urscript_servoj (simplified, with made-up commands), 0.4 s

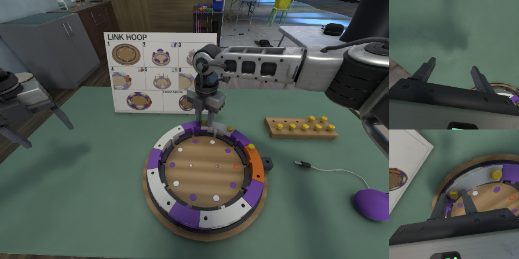R joints 92 12 -99 74 -86 82 96, 496 -20 59, 0 0 -100, -55 -83 0, 34. L joints 127 83 -122 113 -84 93 73, 361 391 130, 0 0 -100, 69 -72 0, 83. Torso joints 344. Base. Head 2 47. Camera 120 2 417, 68 2 -73, 3 -100 0
right: servoj([1.6045, 0.2041, -1.7262, 1.2983, -1.4988, 1.4399, 1.6735])
right: rq_move(175)
left: servoj([2.2176, 1.4411, -2.1260, 1.9740, -1.4613, 1.6198, 1.2775])
left: rq_move(63)
set_torso([0.344])
set_base([0.000, 0.000, 0.0000])
set_head([0.0297, 0.8214])

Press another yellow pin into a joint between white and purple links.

right: servoj([1.6430, 0.3842, -1.7437, 1.4328, -1.4840, 1.4386, 1.6235])
left: servoj([2.2157, 1.4413, -2.1276, 1.9753, -1.4634, 1.6167, 1.2784])
set_torso([0.345])
set_base([0.000, 0.000, 0.0001])
set_head([0.0282, 0.8212])
